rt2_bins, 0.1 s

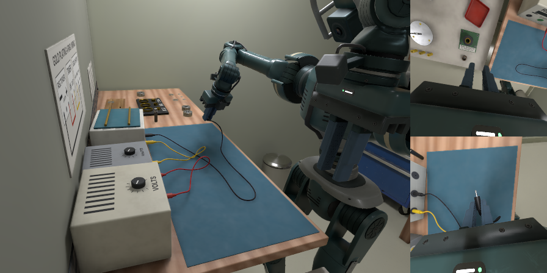R 353 -325 107, 17 -42 -89, -97 -25 -7, 12. L 417 339 275, 9 0 -100, 0 -100 0, 20. Base. Camera 702 568 453, -33 -85 -41, -94 34 5

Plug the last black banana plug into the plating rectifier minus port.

0 135 146 128 128 127 139 255 128 128 128 128 128 128 209 128 128 128
